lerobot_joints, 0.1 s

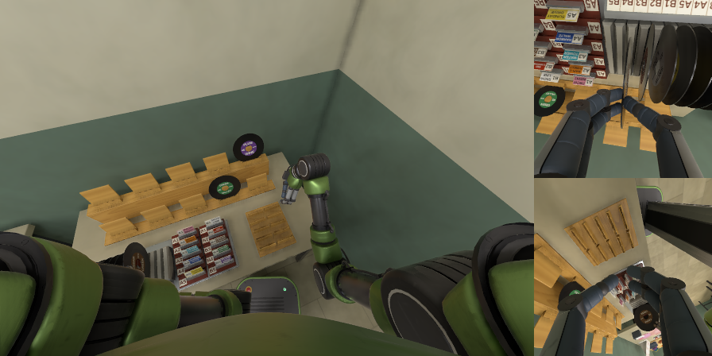R joints -12 5 126 10 -102 -160, 441 -79 324, -25 28 -93, -97 -8 24, 12, tips 0 -15 145, 12 14 147, -12 14 147. L joints 86 -25 134 11 -66 -148, 188 513 242, 50 6 -86, -28 96 -9, 0, tips 0 7 145, 12 -7 146, -12 -6 147. Torso joints 823. Base. Camera 103 -1 974, 56 -1 -83, -2 -100 0
{"right_j1.pos": -11.9, "right_j2.pos": 5.2, "right_j3.pos": 125.7, "right_j4.pos": 10.1, "right_j5.pos": -101.9, "right_j6.pos": -160.1, "right_grip.pos": 9, "right_thumb_x.pos": 0.0, "right_thumb_y.pos": -14.8, "right_thumb_z.pos": 145.3, "right_index_x.pos": 11.5, "right_index_y.pos": 13.6, "right_index_z.pos": 147.1, "right_middle_x.pos": -11.5, "right_middle_y.pos": 14.0, "right_middle_z.pos": 146.9, "left_j1.pos": 86.4, "left_j2.pos": -25.3, "left_j3.pos": 133.8, "left_j4.pos": 10.6, "left_j5.pos": -65.6, "left_j6.pos": -148.4, "left_grip.pos": 0, "left_thumb_x.pos": 0.0, "left_thumb_y.pos": 7.0, "left_thumb_z.pos": 144.9, "left_index_x.pos": 11.5, "left_index_y.pos": -6.8, "left_index_z.pos": 145.9, "left_middle_x.pos": -11.5, "left_middle_y.pos": -5.8, "left_middle_z.pos": 147.0, "t1.pos": 822.8, "forward.pos": 0.0, "left.pos": 0.0, "turn_left.pos": 0.0}

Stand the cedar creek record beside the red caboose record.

{"right_j1.pos": -11.9, "right_j2.pos": 5.2, "right_j3.pos": 125.7, "right_j4.pos": 10.1, "right_j5.pos": -101.9, "right_j6.pos": -160.0, "right_grip.pos": 9, "right_thumb_x.pos": 0.0, "right_thumb_y.pos": -14.0, "right_thumb_z.pos": 145.3, "right_index_x.pos": 11.5, "right_index_y.pos": 13.2, "right_index_z.pos": 147.1, "right_middle_x.pos": -11.5, "right_middle_y.pos": 13.6, "right_middle_z.pos": 146.9, "left_j1.pos": 88.3, "left_j2.pos": -24.6, "left_j3.pos": 132.2, "left_j4.pos": 12.9, "left_j5.pos": -64.4, "left_j6.pos": -151.9, "left_grip.pos": 0, "left_thumb_x.pos": 0.0, "left_thumb_y.pos": -10.9, "left_thumb_z.pos": 135.6, "left_index_x.pos": 11.5, "left_index_y.pos": 7.1, "left_index_z.pos": 139.1, "left_middle_x.pos": -11.5, "left_middle_y.pos": 10.6, "left_middle_z.pos": 139.1, "t1.pos": 822.8, "forward.pos": 0.0, "left.pos": 0.0, "turn_left.pos": 0.0}
